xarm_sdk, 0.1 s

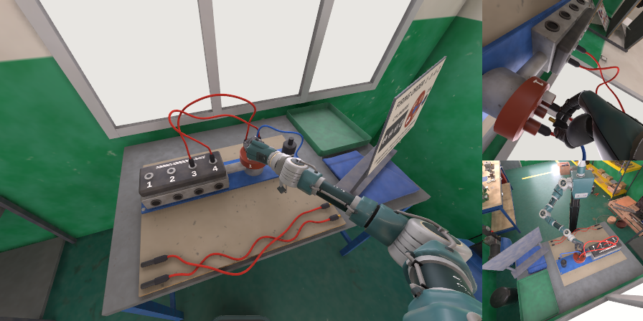R 680 -64 185, 98 -3 -19, 3 100 0, 13, tips 15 33 124, 23 61 126, 6 61 126, -10 43 56, -22 42 51. Base. Camera 133 -4 681, 67 0 -74, -1 -100 0
arm.set_servo_cartesian([680.3, -64.4, 185.2, 179.7, 79.0, 177.8])
arm.set_gripper_position(118)
arm.move_thumb(15.1, 32.8, 124.5)
arm.move_index(23.2, 61.0, 125.7)
arm.move_middle(6.4, 61.2, 125.9)
arm.move_ring(-10.0, 43.4, 55.6)
arm.move_little(-21.9, 41.9, 50.9)
base.move(0.0, 0.0, 0.0)

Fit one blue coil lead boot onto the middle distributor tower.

arm.set_servo_cartesian([681.2, -61.3, 179.9, 179.9, 79.0, 178.0])
arm.set_gripper_position(3)
arm.move_thumb(16.3, 52.0, 117.5)
arm.move_index(21.5, 49.0, 121.6)
arm.move_middle(6.2, 53.2, 122.1)
arm.move_ring(-10.2, 43.7, 55.4)
arm.move_little(-21.5, 41.9, 50.9)
base.move(-0.2, -0.1, 0.0)
